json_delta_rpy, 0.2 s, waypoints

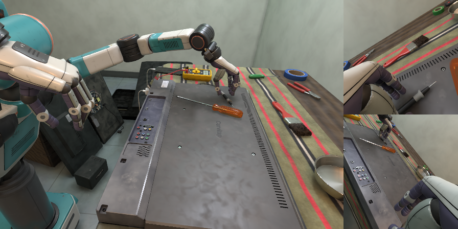R 449 -211 985, 0 0 -100, 91 42 0, 24, tips 15 28 122, 21 67 123, 4 68 123, -13 68 119, -27 69 108. L 809 235 831, 2 -14 -99, -99 -12 -1, 33, tips 15 -24 122, 21 -72 123, 4 -72 123, -13 -72 119, -27 -74 108. Camera 647 -491 1193, -5 83 -55, 100 8 3

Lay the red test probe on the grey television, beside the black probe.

{"right": {"position": {"x": -0.2, "y": 0.1, "z": 0.1}, "thumb": {"thumb_x": -0.7, "thumb_y": 0.1, "thumb_z": 0.0}, "index": {"index_x": 0.0, "index_y": 0.1, "index_z": -0.3}, "middle": {"middle_x": 0.0, "middle_y": -0.1, "middle_z": 0.0}, "little": {"little_x": 0.0, "little_y": 0.2, "little_z": 0.0}}, "left": {"position": {"x": -10.1, "y": 5.9, "z": 19.2}, "rotation": {"roll": 0.5, "pitch": 0.0, "yaw": -1.0}, "thumb": {"thumb_x": 0.1, "thumb_y": -0.4, "thumb_z": -0.1}, "index": {"index_x": 0.0, "index_y": -0.7, "index_z": -0.5}, "middle": {"middle_x": 0.0, "middle_y": -0.1, "middle_z": 0.0}, "ring": {"ring_x": 0.0, "ring_y": -0.1, "ring_z": 0.0}, "little": {"little_x": -0.1, "little_y": 0.0, "little_z": 0.3}}}
